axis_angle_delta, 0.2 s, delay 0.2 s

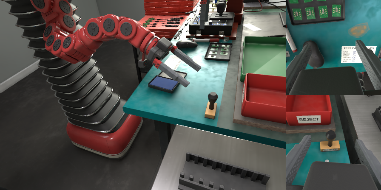R 735 -284 132, 85 -15 -50, -17 -99 0, 80. L 707 84 160, 0 0 -100, 0 -100 0, 80. Camera 832 -756 450, -39 68 -62, 91 40 -13

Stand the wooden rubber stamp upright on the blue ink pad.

right position: 0.0 0.0 -4.3
left position: 0.0 0.0 -4.3; rotation: -0.01 0.49 -0.87 0.1
